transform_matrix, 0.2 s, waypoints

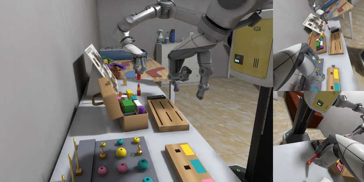R 542 -278 133, 0 0 -100, -61 79 0, 13, tips 16 35 134, 26 65 135, 7 65 135, -11 47 60. L 505 289 203, 0 0 -100, -50 87 0, 38, tips 13 -14 134, 16 -88 136, 7 -47 80, -11 -44 71. Base. Camera 698 730 354, -13 -94 -31, -99 15 -3
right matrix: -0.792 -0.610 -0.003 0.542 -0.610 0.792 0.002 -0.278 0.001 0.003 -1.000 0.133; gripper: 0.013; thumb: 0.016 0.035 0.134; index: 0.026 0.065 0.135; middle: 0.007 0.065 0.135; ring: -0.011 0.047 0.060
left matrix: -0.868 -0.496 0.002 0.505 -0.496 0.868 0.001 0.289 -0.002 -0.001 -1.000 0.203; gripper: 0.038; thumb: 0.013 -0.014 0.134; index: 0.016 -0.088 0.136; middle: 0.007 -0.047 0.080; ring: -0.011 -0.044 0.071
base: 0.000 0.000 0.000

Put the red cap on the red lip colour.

right matrix: -0.772 -0.635 -0.005 0.545 -0.635 0.772 0.009 -0.269 -0.002 0.010 -1.000 0.127; gripper: 0.000; thumb: 0.015 0.046 0.131; index: 0.025 0.060 0.134; middle: 0.007 0.059 0.133; ring: -0.011 0.046 0.061
left matrix: -0.868 -0.496 0.003 0.505 -0.496 0.868 0.001 0.289 -0.003 -0.001 -1.000 0.203; gripper: 0.037; thumb: 0.012 -0.013 0.134; index: 0.016 -0.088 0.135
